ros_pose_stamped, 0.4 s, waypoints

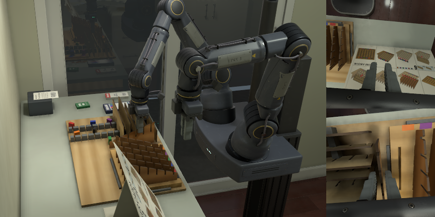R 413 -125 101, 0 0 -100, 0 100 0, 16. L 389 332 345, 0 0 -100, 1 100 0, 14. Base. Camera 780 1313 987, -27 -84 -47, -96 29 4
right_pose: {position: {x: 0.4132, y: -0.1247, z: 0.1008}, orientation: {x: 0.001, y: 1.000, z: 0.002, w: 0.000}}
right_gripper: {position: 0.0162}
left_pose: {position: {x: 0.3887, y: 0.3321, z: 0.3454}, orientation: {x: -0.003, y: -1.000, z: -0.001, w: 0.001}}
left_gripper: {position: 0.0140}
base: {forward: 0.0000, left: 0.0000, turn_left: 0.000}

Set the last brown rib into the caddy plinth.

right_pose: {position: {x: 0.4126, y: -0.1239, z: 0.1012}, orientation: {x: 0.000, y: 1.000, z: 0.002, w: 0.000}}
right_gripper: {position: 0.0002}
left_pose: {position: {x: 0.3887, y: 0.3320, z: 0.3455}, orientation: {x: -0.003, y: -1.000, z: -0.002, w: 0.001}}
base: {forward: 0.0000, left: -0.0001, turn_left: 0.000}
